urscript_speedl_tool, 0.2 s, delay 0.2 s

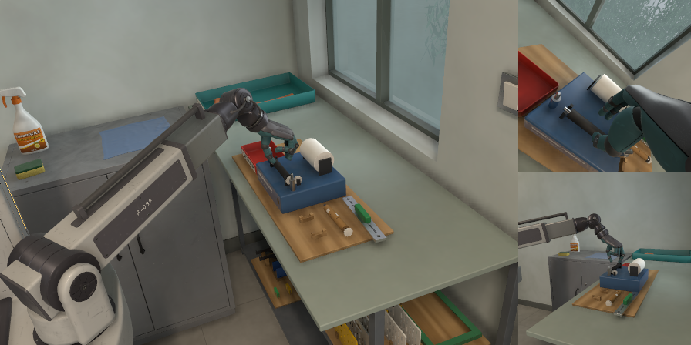R -13 657 1231, 0 100 0, 94 0 35, 32, tips 15 24 122, 23 71 123, 7 71 123, -9 31 78, -18 32 70. Camera 787, -6 49 87, 99 11 0

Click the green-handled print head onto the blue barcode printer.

speedl(in_tool([-0.174, 0.101, -0.010, 0.03, 0.02, 0.09]), a=5)
rq_move(166)
set_thumb([0.000, 0.000, 0.000])
set_index([0.000, 0.000, 0.000])
set_middle([0.000, 0.000, 0.000])
set_ring([0.000, 0.000, 0.000])
set_little([0.000, 0.000, 0.000])
